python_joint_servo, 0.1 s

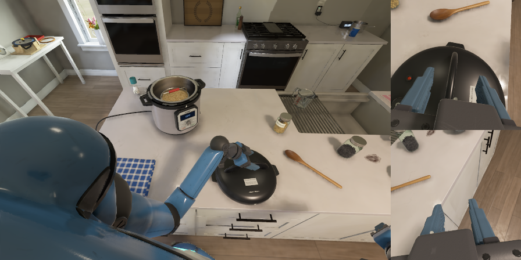R joints 26 -2 137 0 -85 0, 480 -405 1144, 69 -32 -65, -42 -91 0, 40. L joints -8 8 108 33 -77 -40, 574 28 1063, 48 -60 -64, -79 -62 -1, 68. Torso joints 791. Base. Head 32 48. Camera 97 41 1715, 57 35 -74, 53 -85 0
right.servo_j([0.446, -0.043, 2.397, 0.008, -1.486, -0.004])
right.gripper.move(0.040)
left.servo_j([-0.140, 0.142, 1.881, 0.567, -1.346, -0.701])
left.gripper.move(0.068)
torso.move(0.791)
base.move(0.000, 0.000, 0.000)
head.move(0.558, 0.840)

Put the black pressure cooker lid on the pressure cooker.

right.servo_j([0.446, -0.044, 2.400, 0.007, -1.487, -0.003])
left.servo_j([-0.134, 0.156, 1.831, 0.578, -1.322, -0.707])
